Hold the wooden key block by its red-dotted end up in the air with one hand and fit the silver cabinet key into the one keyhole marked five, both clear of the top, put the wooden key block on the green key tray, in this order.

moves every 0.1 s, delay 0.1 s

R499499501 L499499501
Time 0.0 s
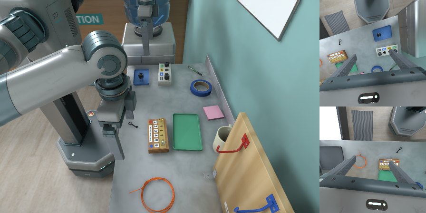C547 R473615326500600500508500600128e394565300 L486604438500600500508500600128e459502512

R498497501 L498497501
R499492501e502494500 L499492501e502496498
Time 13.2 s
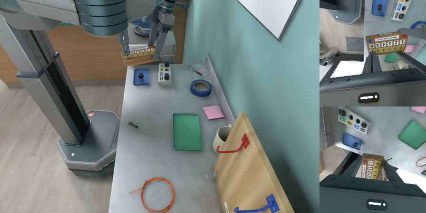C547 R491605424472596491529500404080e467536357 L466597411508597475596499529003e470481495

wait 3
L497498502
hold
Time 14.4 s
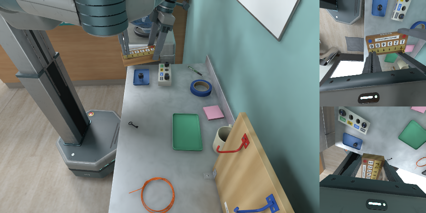C547 R490605424472596491529500404080e467536356 L466597411508596475596499529003e469481495

L498485501
L498480501
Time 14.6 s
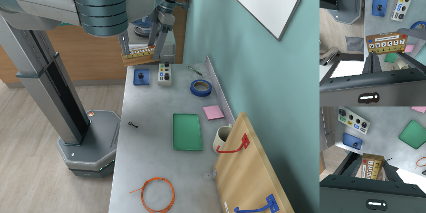C547 R490605424472596491529500404080e467536356 L466596411509596475596499529003e468479496

L499479502
L501482503
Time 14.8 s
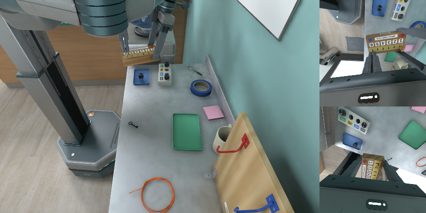C547 R490605424472596491529500404080e467536356 L466592411508597475596499529003e468478498

R499499501 L507489504
L513496505
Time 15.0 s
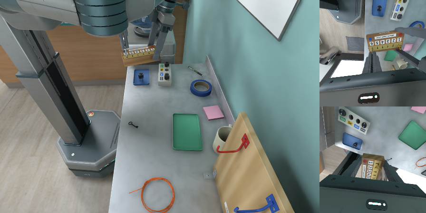C547 R490605424472596491530500404080e467536356 L466589411508597475596499529003e468477499

L513502505
L510504505
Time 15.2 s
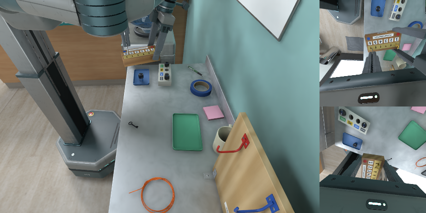C547 R490605424472596491530500404080e467536356 L469589412508597475596499529003e470479501

L506502503
hold
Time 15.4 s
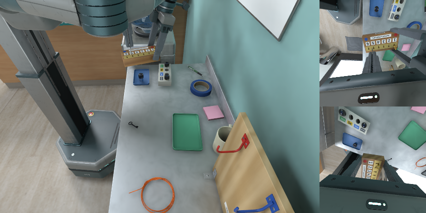C547 R491605424472596491530500404080e467536356 L471590413508597475596500529003e470480501

L499499502
hold
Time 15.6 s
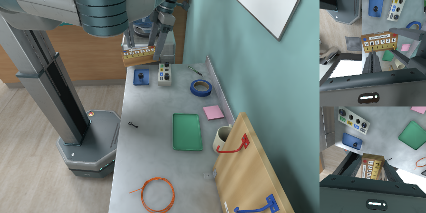C547 R491605424472596491530500404080e467536356 L471590413508597475596499529003e470480502

hold
L499502501500499500500
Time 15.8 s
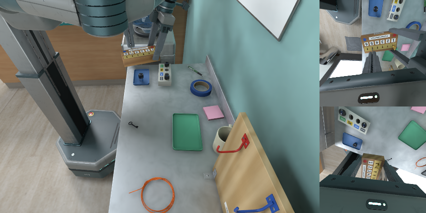C547 R490605424472596491530500404080e467536356 L471590413508597475596499529003e470480502

L500504500500498500500
L499504500
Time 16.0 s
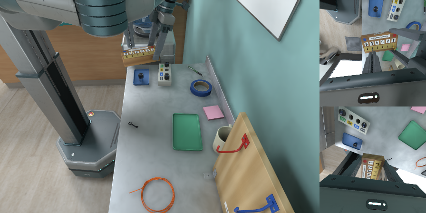C547 R491605424472596491530500404080e467536356 L471590413508597475596499530003e470480501

L499503500
L499502501
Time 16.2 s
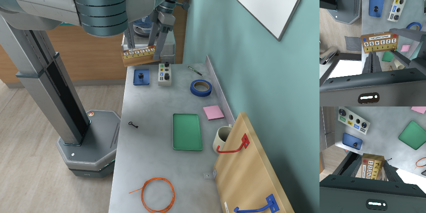C547 R491605424472596491530500404080e467536356 L471591412509597476595499531003e470480500

L499501502e501501500
L499501502
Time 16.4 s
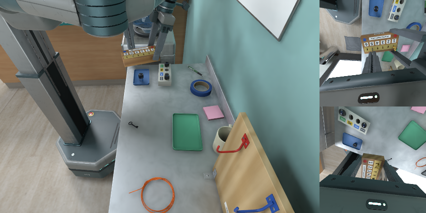C547 R491605424472596491530500404080e467536356 L471592412509597476595499531003e470480500

L498501501
L498501501
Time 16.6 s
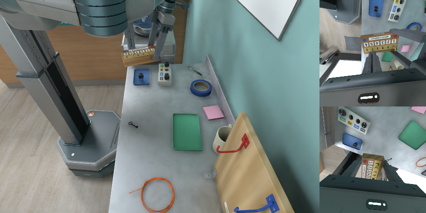C547 R491605424472596491530500404080e467536356 L471592413509597476595499531003e470480500

hold
hold
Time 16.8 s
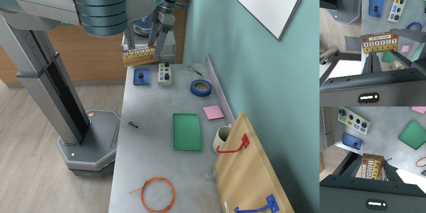C547 R490605424472596491530500404080e467536356 L471593412509597476595499531003e470480500

hold
L499500501
L499502501
L499505501
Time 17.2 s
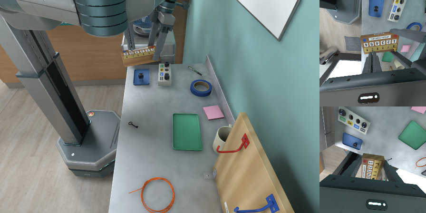C547 R490605424472596491530500404080e467536356 L471593412509597476595499531003e470480500

L498508502
L498509502
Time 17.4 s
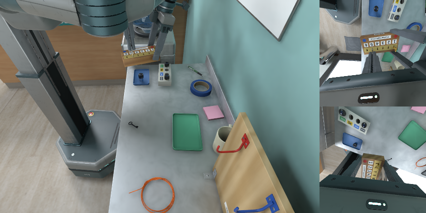C547 R491605424472596491530500404080e467536356 L471594412509597476595499531003e471481499

L498509501
L499507501
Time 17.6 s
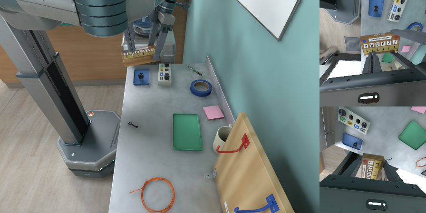C547 R490605424472596491529500404080e467536356 L471596413509597476595499531003e471482498

L499505501499500500500
hold
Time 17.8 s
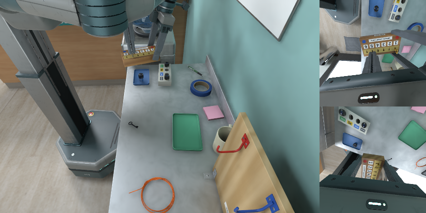C547 R490605424472596491529500404080e467536356 L471597412509597476595499531003e471483498

hold
hold
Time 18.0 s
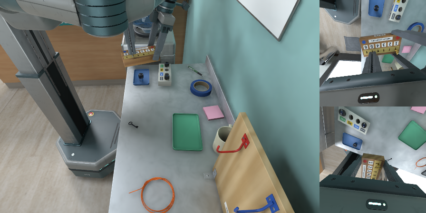C547 R491605424472596491530500404080e467536356 L471598413509596475595499531003e471483498

L498499501500500500519
hold
